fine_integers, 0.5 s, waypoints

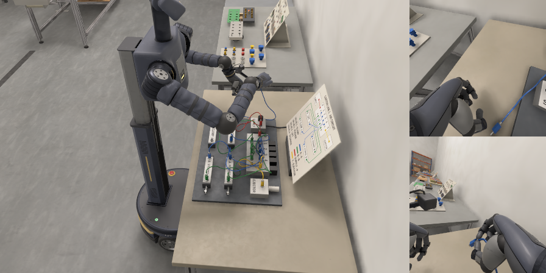R 486 221 215, -5 52 -85, 62 69 39, 0, tips 18 37 106, 19 55 108, 7 46 63, -10 43 56, -22 42 51. L 361 289 81, 7 -50 -86, -52 -75 40, 13, tips 18 -27 106, 18 -66 108, 6 -44 74, -10 -41 66, -22 -39 59. Base. Camera 508 -1379 1250, -16 73 -66, 98 17 -4
48565,22133,21545,-9034,-26765,-7354,0,1780,3655,10580,1867,5502,10775,652,4553,6331,-1001,4321,5566,-2183,4167,5070,36050,28948,8146,25438,-6960,2769,1317,1766,-2691,10640,1752,-6647,10791,647,-4369,7418,-1022,-4062,6587,-2162,-3902,5897,0,0,0

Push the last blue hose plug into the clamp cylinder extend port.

48550,22100,21569,-9032,-26764,-7361,14,1866,4228,10307,1970,4806,10377,653,4470,6355,-1015,4349,5552,-2142,4168,5065,31937,22543,4462,29163,-4002,2257,1311,1762,-2687,10639,1749,-6570,10780,647,-4372,7431,-1024,-4061,6588,-2107,-3898,5847,-2,7,-1
